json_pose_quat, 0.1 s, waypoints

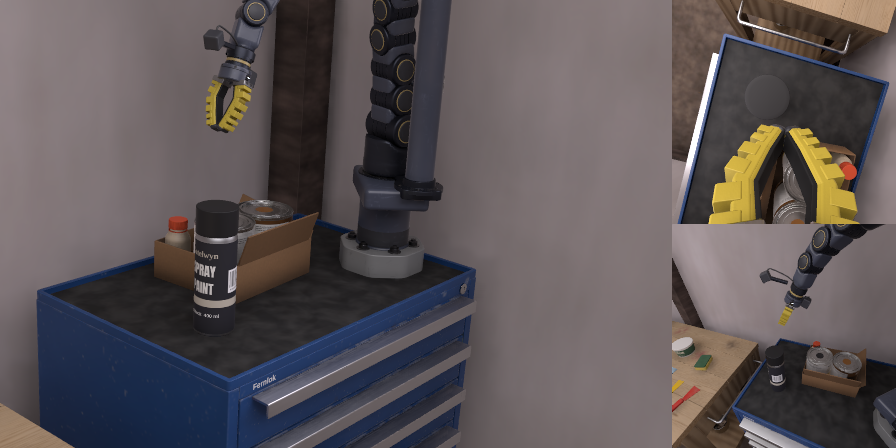R 318 277 334, 24 35 -91, 82 -57 0, 0. Camera 323 1797 670, -12 -94 -31, -99 10 7
{"arm": {"position": [0.318, 0.277, 0.334], "rotation": [0.101, -0.865, -0.452, -0.192], "gripper": 0.000}}

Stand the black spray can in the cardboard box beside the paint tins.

{"arm": {"position": [0.317, 0.279, 0.329], "rotation": [0.101, -0.865, -0.452, -0.193], "gripper": 0.040}}
